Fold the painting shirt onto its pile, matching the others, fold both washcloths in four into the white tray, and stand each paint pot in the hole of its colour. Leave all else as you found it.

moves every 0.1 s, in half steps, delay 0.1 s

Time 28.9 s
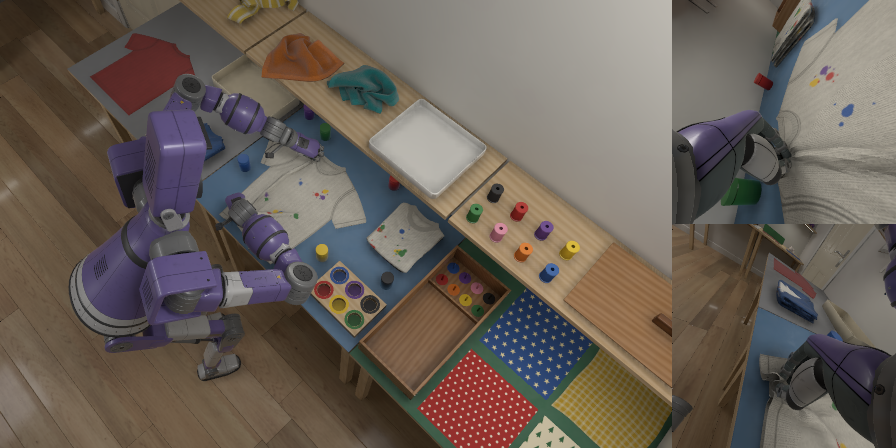C562 R419904470500600502462498593000t517544621i521559625m504559624r488557622e476852389 L482904531515593533405504530000t516454620i521441624m504446622r488443622e387825535

Rt502521490i499483494m500491497r500498500 Lr500502500
Lt503480490i500518493m501504499r500502500
Ri499483493r500499500 Li500519493m501504499r500502500
Rt502523489i498482493m500491496r500498500 Lt503479489r500502500
Lm500504498
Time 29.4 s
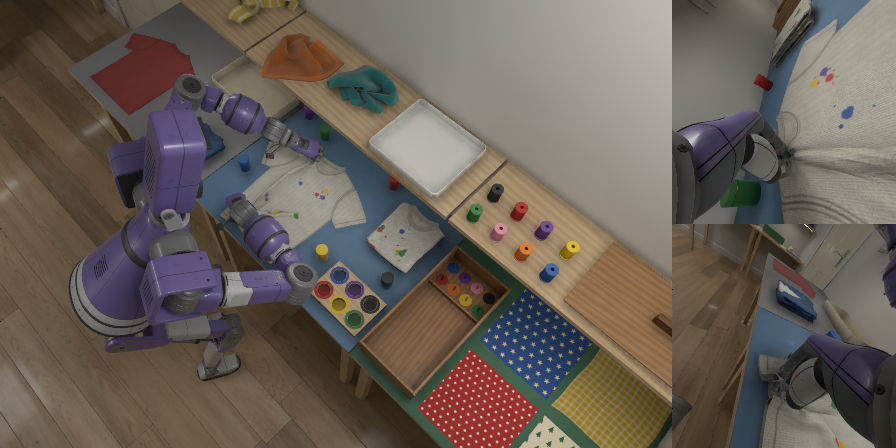C562 R420904470500600502462498593000t517543621i522558625m504558625r488555622e476852388 L482904531515593533405504530000t515454621i519441625m505448623r488447622e388825535

Rm501490496 Li501519492m500504498r500501500
Ri497481492m501490496r500499499 Lr500501500
Rt501524488 Lt504483491
Rr500499500
hold
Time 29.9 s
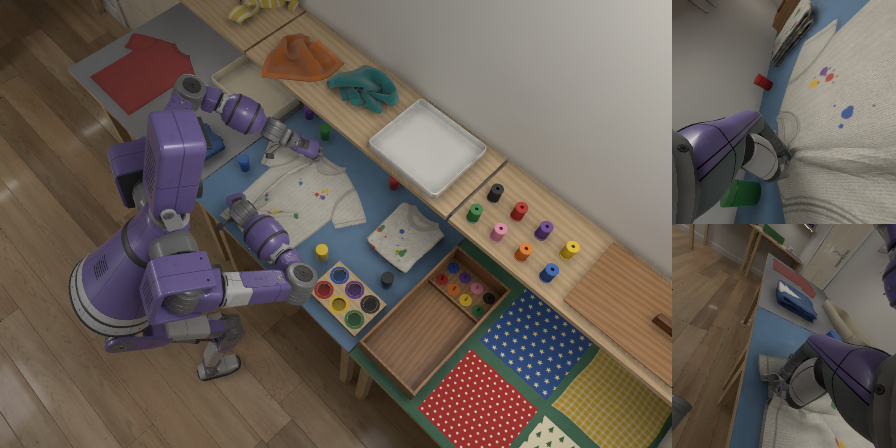C562 R420904470500600502462498593000t517543622i521559625m504558625r488553621e476852388 L482904531514593533405504530000t515450619i519443625m504448623r488448622e388825535

hold
R504494498499500502500 L504490498503500500500
R507480493498502503500 L507478493504500498500
R513464489498504503500 L512462487503500495500
R516454484499506504500 L514454483503500495500
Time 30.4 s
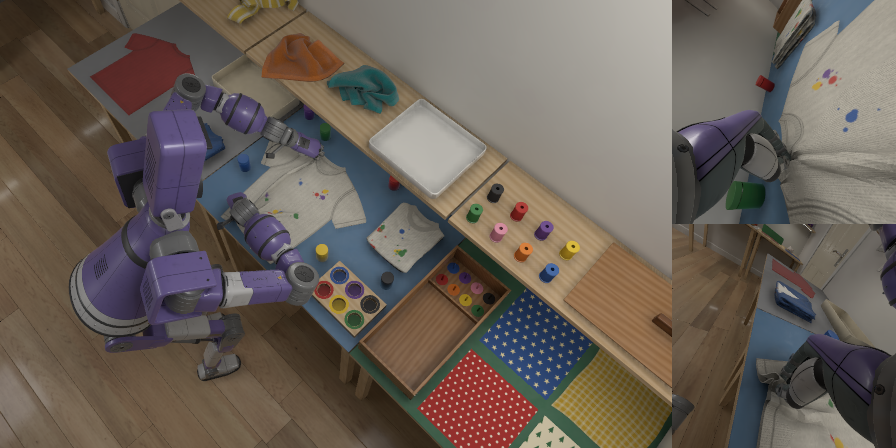C562 R421902469498600501463498593000t516543622i520559625m504558625r488552622e477851388 L483901530515593534405504530000t515449619i519443625m504448623r488448622e387825535

R520450482498506506500 L518448481505500493500
R520452482497506505500 L518450481503500495500
R522452483497506505500 L520452480503500495500e507480500
R521452481497506508500 L521452478503500495500
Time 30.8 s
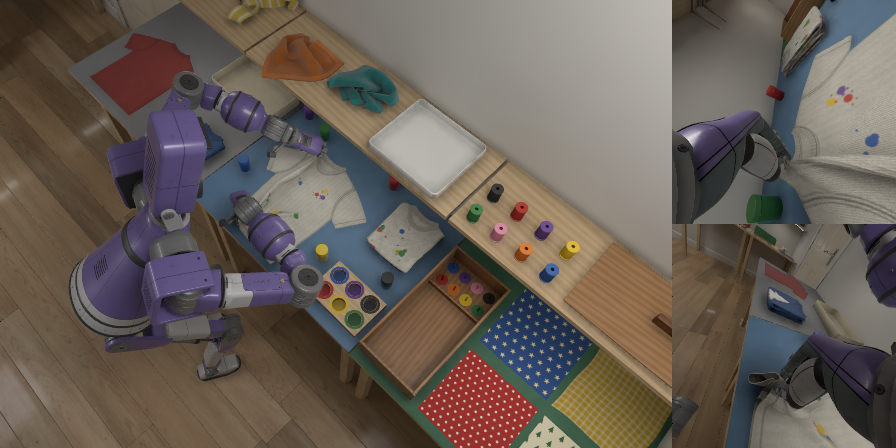C562 R425890465494600500468498595000t516543622i520559625m504558625r488552622e481844383 L487890526519591537405508530000t515449619i519443625m504448623r488448622e388821535

R523456477496506509500 L522454476503498495500
R523456477497506508500 L523456477502498494500i501518492
R526456477497506508500 L525456476502500494500
R526456477497506508500 L523458475503500495500t500508505i502504500m500500502r500505500
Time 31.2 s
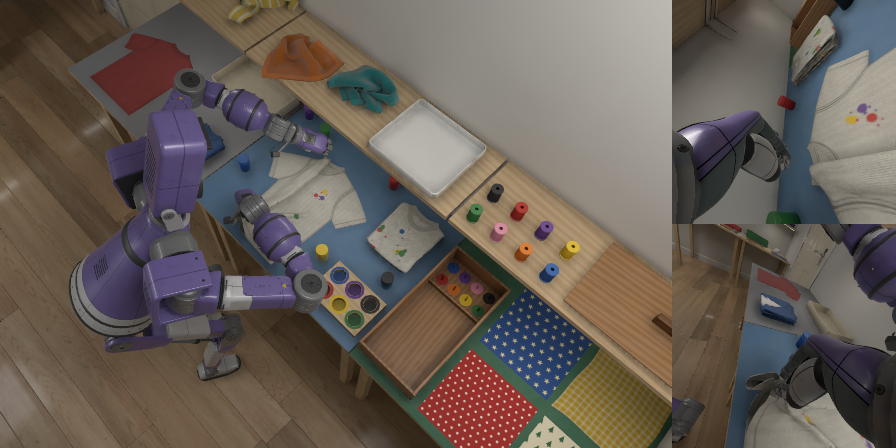C562 R429882461489599498471498596000t516543622i520559625m504558625r488552622e484839378 L491881522522590539405511530000t515449619i520443625m504448623r488448622e390819535

R527456475497506508500 L524456473503500495500r500501500
R527458473497508508500 L526456474502500494500i500505500m500501502
R527460473496508509500 L527460473502500494500t499504501m500499500
R529460474497506508500 L529460474505500493500t500499500i499504499m500501500
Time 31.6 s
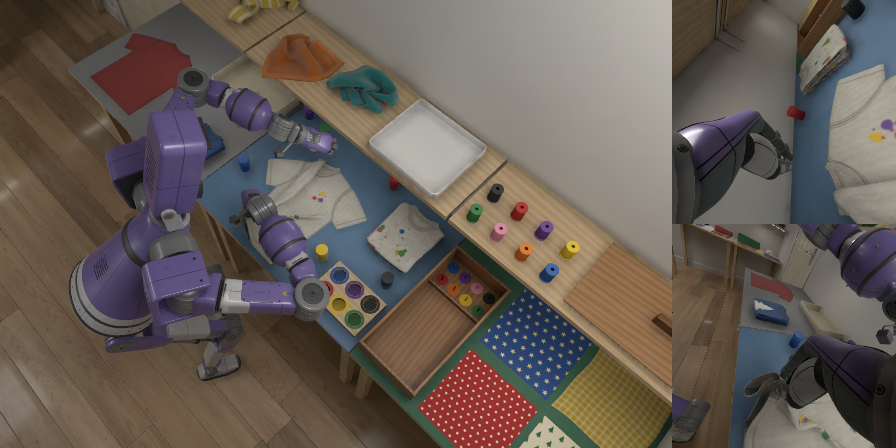C562 R434873455484599497476499597000t516543622i520559625m504558625r488552622e485834370 L496873517526588540406514530000t515456624i521445626m504449625r488450622e394817534

R521472481498504506500 L522472479t500497499
R511488491 L509488491
R503498500 Li500503499
L499500502
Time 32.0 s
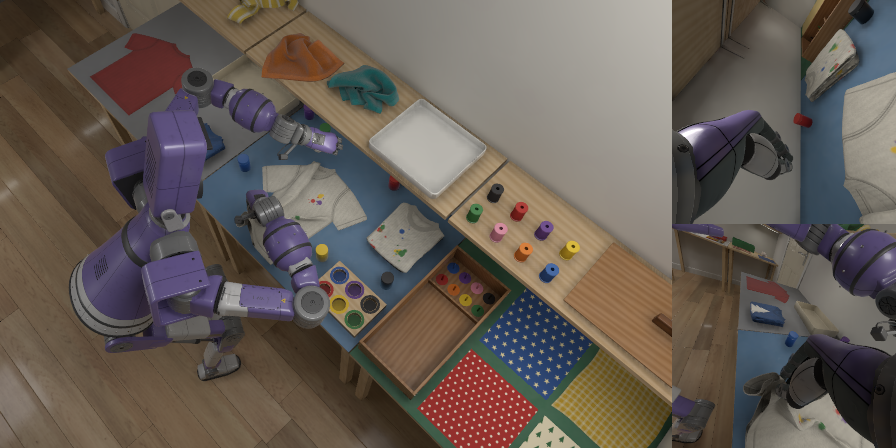C562 R438869452480598497479499598000t516543622i520559625m504558625r488553622e486831364 L500868513527587542406515530000t515456624i521446626m504449625r488449622e397816533

hold
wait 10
R499502502 L499500502
R494510505501498498500 L490506503496496502500t500501500i500500499m500497500r500496500
R486522512502496497500 L480512508492492504500t500514502i500488501m500489501r499488501
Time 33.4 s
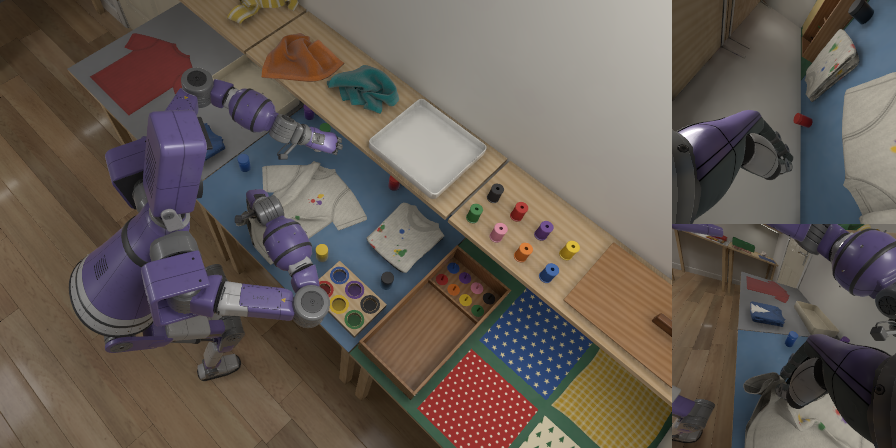C562 R438869452480598497479499598000t516543622i520559625m504558625r488553622e486831364 L500868514528587542406515530000t515456624i521446626m504449625r488449622e397816533

R476538520502494494500 L469518512485488507500t500526501i500482500m500478501r500479501
R470548525503494492500 L461522517481486509500t500526500i500481499m500476500r500477500
R467552528504492491500 L457526519481484509500t500519499i500484499r501485499
R469552527504492491500 L457526516481484509500m500491499r500490499
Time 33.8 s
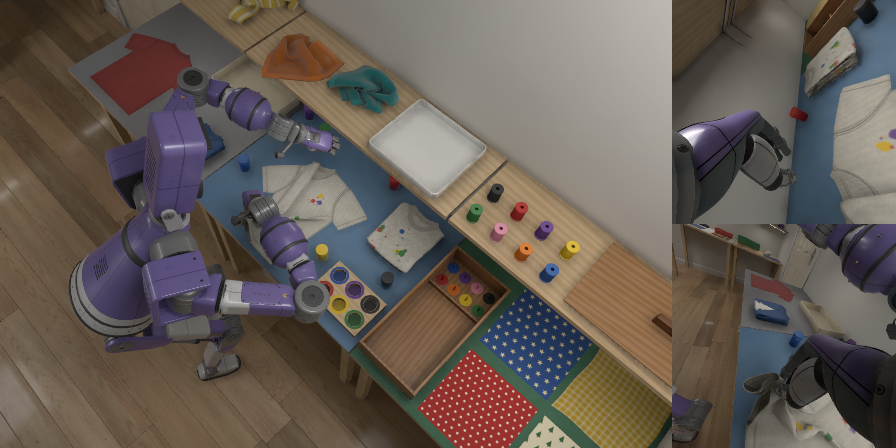C562 R434876456484599497475499597000t516543622i520559625m504558625r488552622e485835369 L494871516521591536403513522032t515477625i521430626m504429626r487430623e393817534

R467552528503492490500 L457526516480484510500
R469552527504492491500 L456526517480484510500
R467552528504492491500 L457526519481484509500
R469552527504492491500 L458526517481484509500
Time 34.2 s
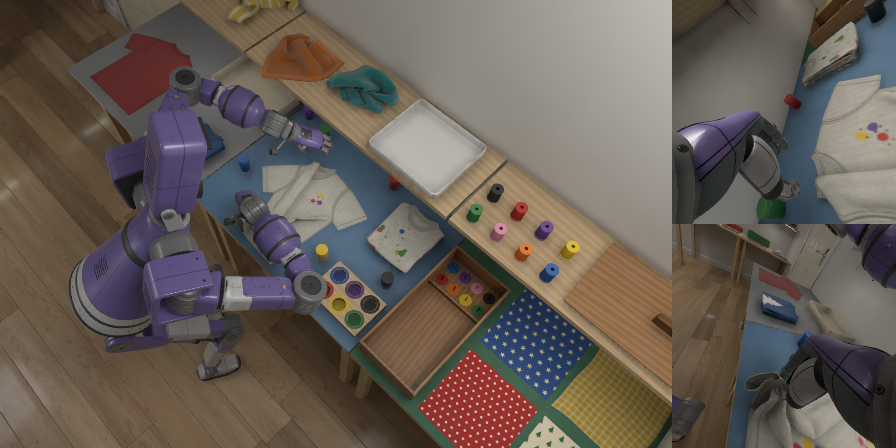C562 R427886462491600499469498595000t516543622i520559625m504558625r488552622e483842378 L485877519511596525401509509050t515486624i521421625m504421625r487421622e386818536

R469550527504492491500 L458526517481484509500
R470550528503492492500 L457526519480484510500
R474544523503494492500 L464522513483486507500
R480532518502496494500 L473516510488490506500
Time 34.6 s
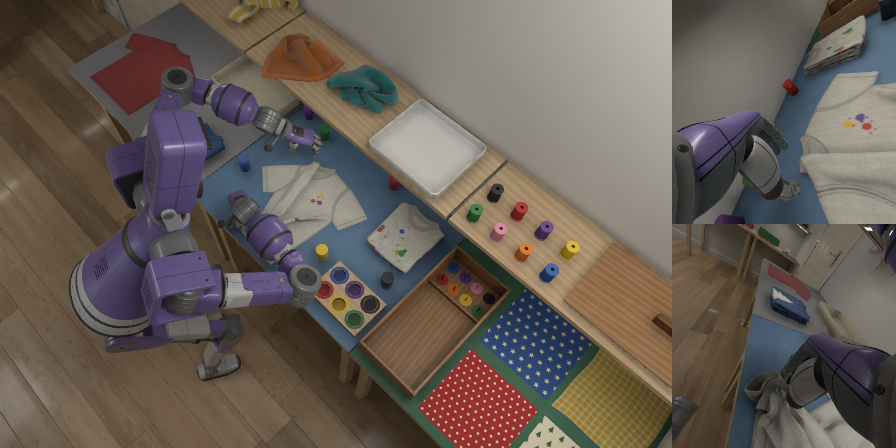C562 R421897468497600501464498593000t516543622i520559625m504558625r488552622e479849386 L476882522503599513400503497051t515486624i521421625m504421625r487420622e380819537

R489516509 L485510507493494503500
hold
L500500500
hold
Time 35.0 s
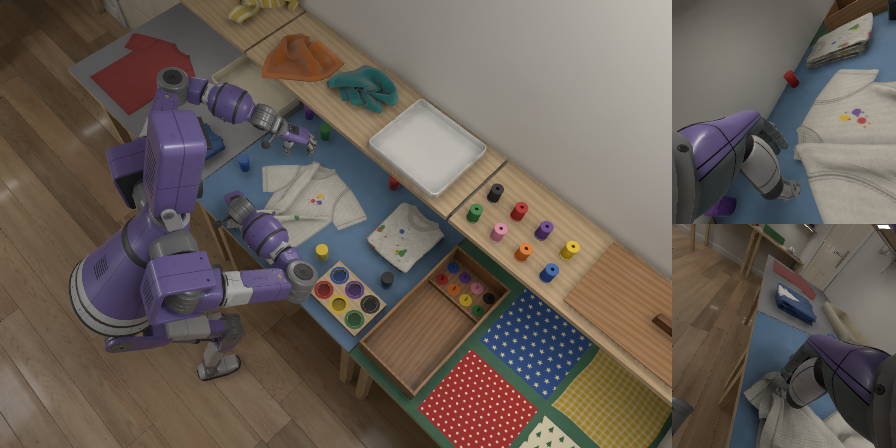C562 R419901470499600501462499592000t516543622i520559625m504558625r488552622e476852389 L472885523500600507400500492051t515486624i521421625m504421625r487420622e377820537

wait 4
R500502500
hold
hold
hold
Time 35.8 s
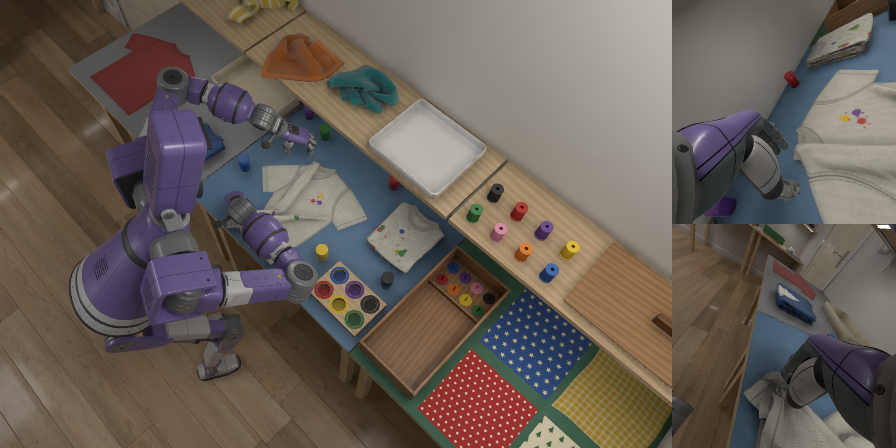C562 R419901470499600501462498592000t516543622i520559625m504558625r488552622e476852389 L472885523500600507400500492051t515486624i521421625m504421625r487420622e377820537

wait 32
L490506497500496500500t500498500i500501500m500501500r500501500
L479514495499490502500t500494500i500505500m500505500r500505500
L467522491497486500500
L463528491498482499500t500495500i500505500m500505500r500505500
L464532492498480499500t500498500i500502500m500501500r500503500
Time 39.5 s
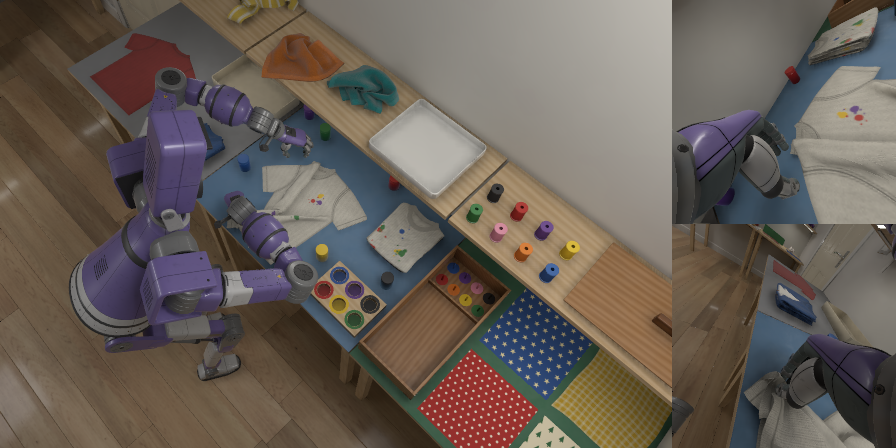C562 R419901470499600501462498592000t516543622i520559625m504558625r488552622e476852389 L467888522499600506401500485041t515481624i521425625m504425625r487425622e373821537

L469534492497480500500t501490498i499506499m500502499
L475536494497480500500t499500500i500501500m499500500
L479540495497480500500t500493499i500505499m500503500
L484542498498484499500t499504501i500499501m500501501
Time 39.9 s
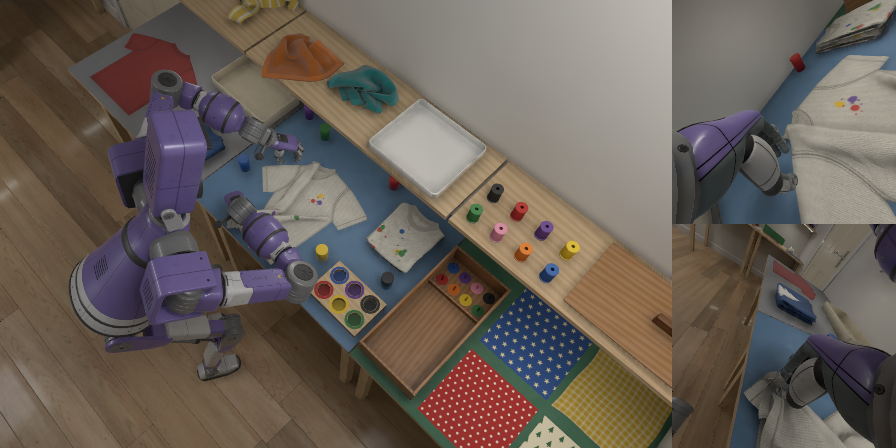C562 R419901470499600501462498592000t516543622i520559625m504558625r488552622e476852389 L461895520499600504404500471034t515476624i521429625m504426625r487427622e371824537

L488542499500490500500
L493536500500496500500t500504501e507504500
L497530500i500499500
L500516500
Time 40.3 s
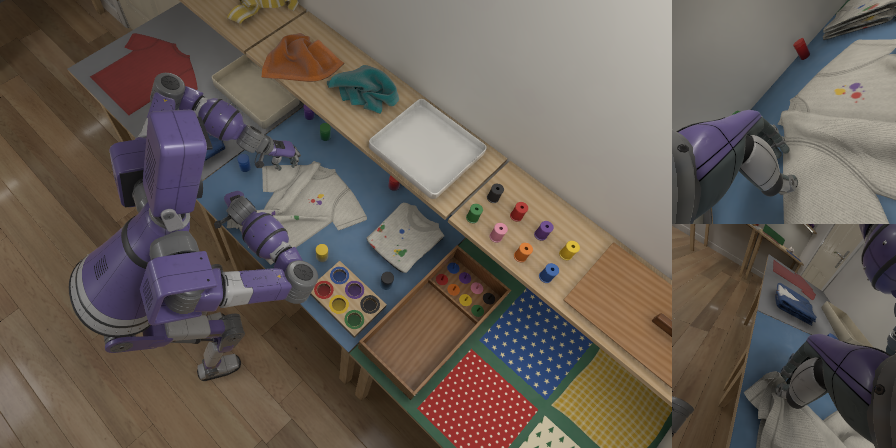C562 R419901470499600501462498592000t516543622i520559625m504558625r488552622e476852389 L459902520499600503406500465036t515478624i521428626m504428625r487427622e371825537

hold
hold
hold
L500502510500502500500
L501502523500506500500
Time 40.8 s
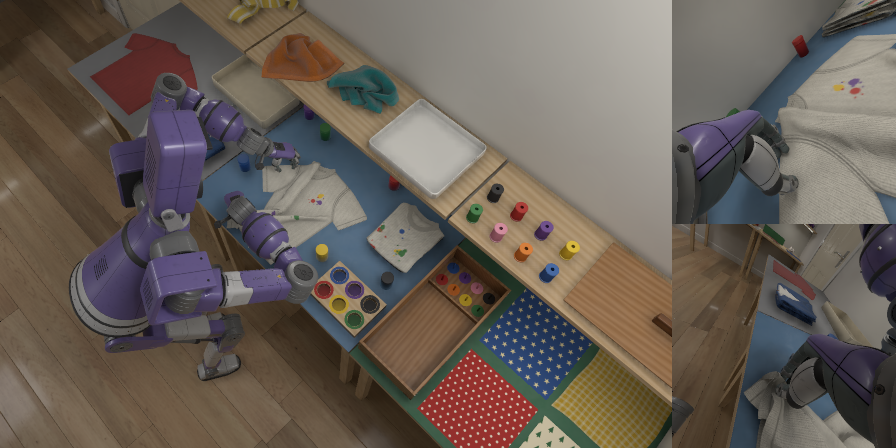C562 R419901470499600501462498592000t516543622i520559625m504558625r488552622e476852389 L459904520499600503406500465036t515479625i521428626m504428626r487427622e372826537

L503502537502510501500
R499500502 L505502545502512501500
L504502547502512501500
R499500502 L502502548504512501500i500499500
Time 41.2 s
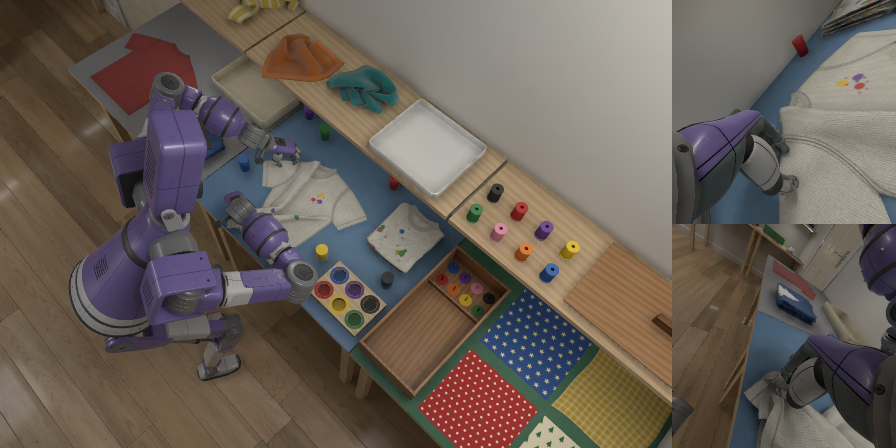C562 R419901470499600501462498592000t516543622i520559625m504558625r488552622e476852389 L460904526499600504404500471036t515479625i521428625m504428626r487427622e371825537

R499500502 L504502550504512501500
L504502550502512501500
R499500502 L504502550502514501500i500498500
L504502547502514501500
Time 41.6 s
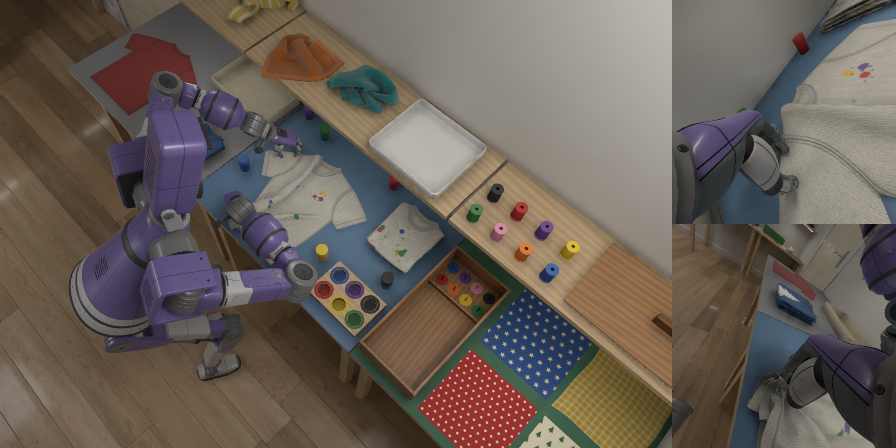C562 R418901470499600501462498592000t516543622i520559625m504558625r488552622e476852390 L460904536499600506402500479036t515479625i521428625m504428626r487427622e370824537

R499500502 L504502547504512501500
L504502547504512501500t500500499
L503502541502510501500
R499500502 L502502531502508501500
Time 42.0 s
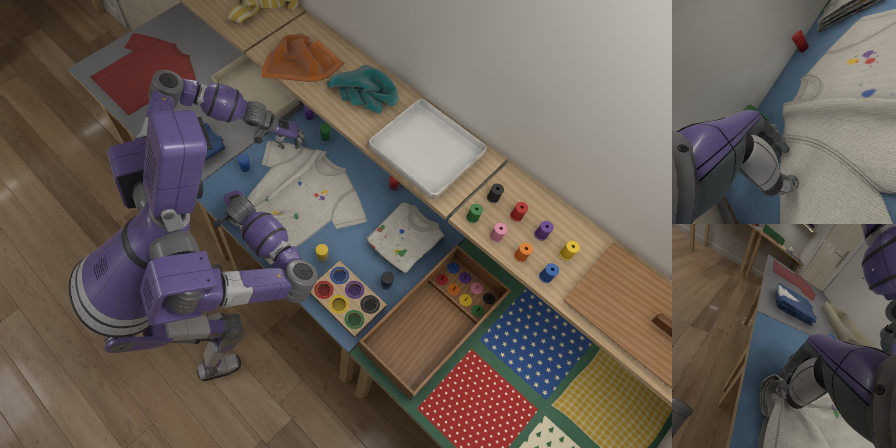C562 R418901471499600501462498592000t516543622i520559625m504558625r488552622e476852390 L461904545499600508401500488036t515479624i521428625m504428626r487427622e371823537

L503502517
Lr500502500
L502502501500500500500t500496500i500502500m500502499r500506500
L500502500t500493499i500503499m500503499
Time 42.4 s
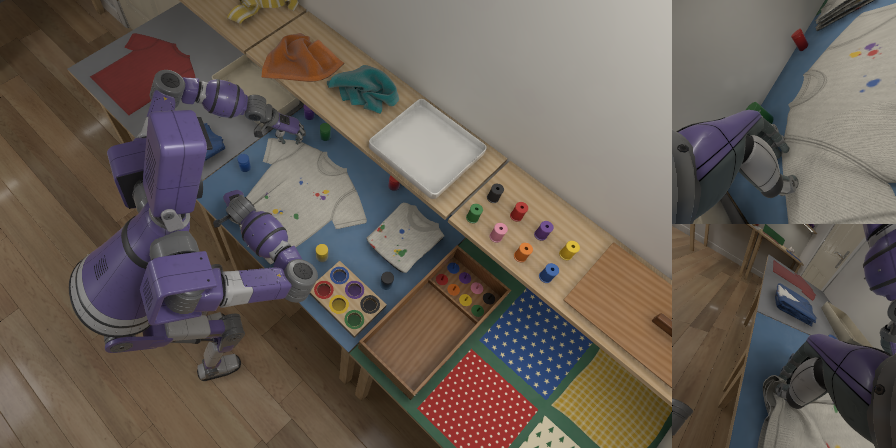C562 R418901471499600501462498592000t516543622i520559625m504558625r488553622e476852390 L462904549499600509400500492036t515479624i521428625m504428626r487428622e372823537

hold
Lt500496500i500502500m500502500r500502500
Lt500500501i500500501
Lt500502501r500502500
Lm500501500r500502500
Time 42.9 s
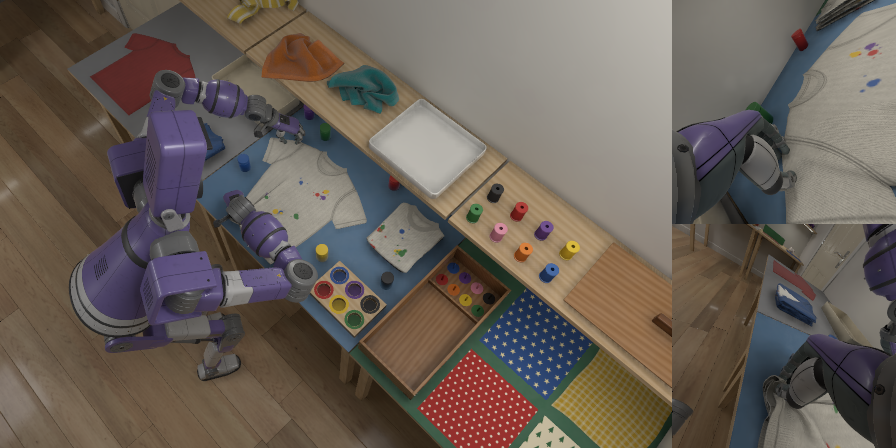C562 R418901471499600501462498592000t516543622i520559625m504558625r488553622e476852390 L462904549499600509400500492027t515473624i521431625m504431625r487433622e372823537

Lr500503500
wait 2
L503492500t500501500
L506482495
L515478489t500504501i500496501m500497501r500495500
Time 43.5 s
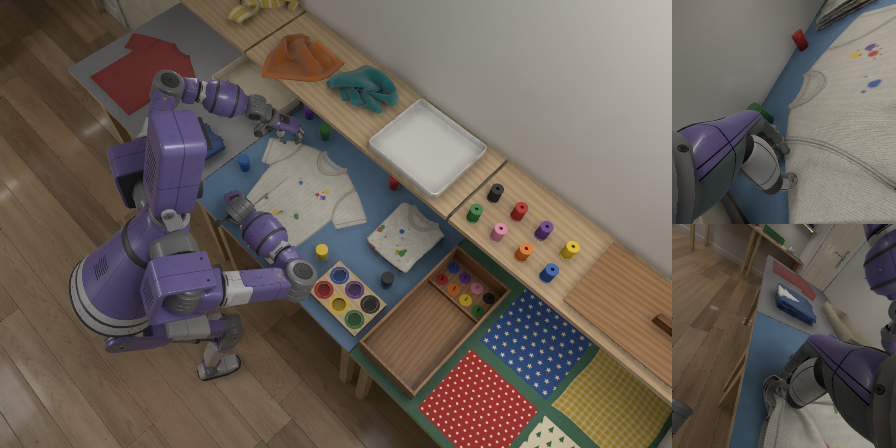C562 R418901471499600501462498592000t516543622i520559625m504558625r488553622e476852390 L462903549499600509400500492029t515475624i521431625m504432625r487437622e372823537

L520484482498502499500t500510501i500490501m500490501r500486500
L528492478498504499500t500514500i500487500m500486500
L531496473498506499500m500488500r500485500e527494500
L536500470497506498500
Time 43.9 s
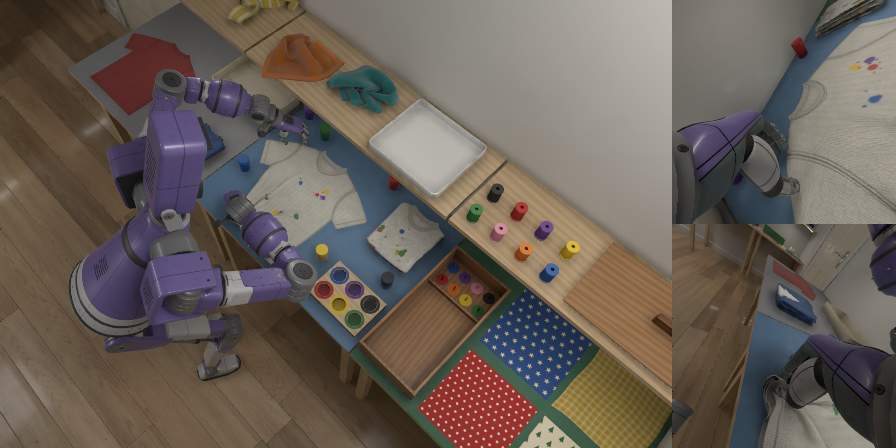C562 R418901471499600501462498592000t516543622i520559625m504558625r488553622e476852390 L466900545500600508400500494050t515486625i521420626m504421625r487424622e374822537

L538500468i500498500r500494500
L535502468497504498500
L531500470500504497500
L526504474500504497500
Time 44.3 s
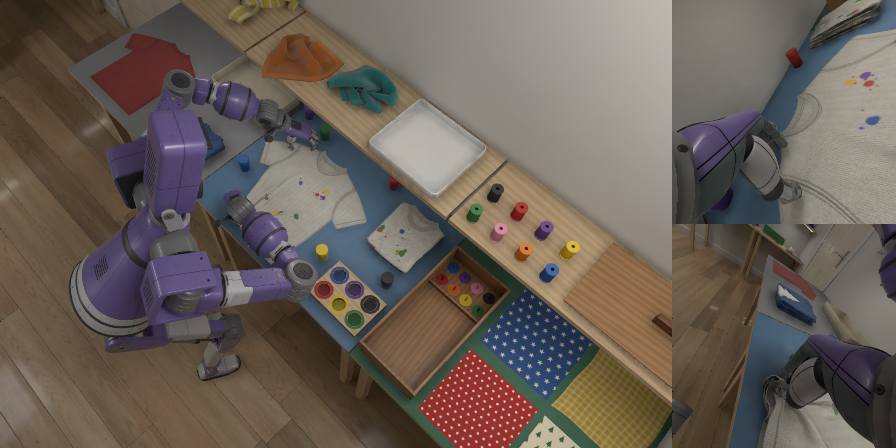C562 R418901471499600501462498592000t516543622i520559625m504558625r488553622e476852390 L474900539501600506400502497058t515490624i521417626m504417625r487417622e380822537

L521510478498504499500
L515520486
L510524493
L505516496
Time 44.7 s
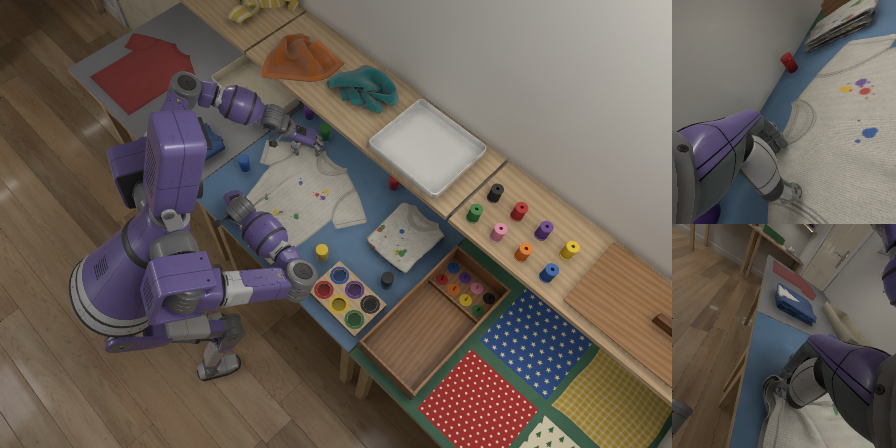C562 R418901471499600501462498592000t516543622i520559625m504558625r488553622e476852390 L478904535502600505400502499058t515490624i521417626m504417625r487417622e385824536

hold
hold
R502500501 L500504497t500496501i500503500m500503500r500503500
R503500502 L502504497t500493500m500502500r500506500
R505500503 L502504497t501481498i499509499m500505499
